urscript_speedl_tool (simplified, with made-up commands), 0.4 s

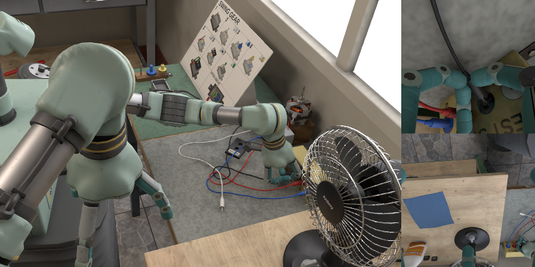R -96 484 368, -1 100 0, 24 0 97, 142, tips 0 -82 147, 71 41 147, -71 41 147. L 299 861 833, 36 93 3, -4 -2 100, 4, tips 0 12 132, 7 -6 132, -3 -9 131. Camera 881, 4 65 76, 100 -7 0

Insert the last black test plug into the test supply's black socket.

right: speedl(in_tool([0.000, 0.000, 0.000, 0.00, 0.00, 0.00]), a=5)
right: rq_move(0)
right: set_thumb([0.000, 0.000, 0.000])
right: set_index([0.000, 0.000, 0.000])
right: set_middle([0.000, 0.000, 0.000])
left: speedl(in_tool([-0.013, -0.009, -0.015, -0.13, -0.33, -0.38]), a=5)
left: rq_move(217)
left: set_thumb([0.000, 0.000, 0.000])
left: set_index([0.000, 0.000, 0.000])
left: set_middle([0.000, 0.000, 0.000])
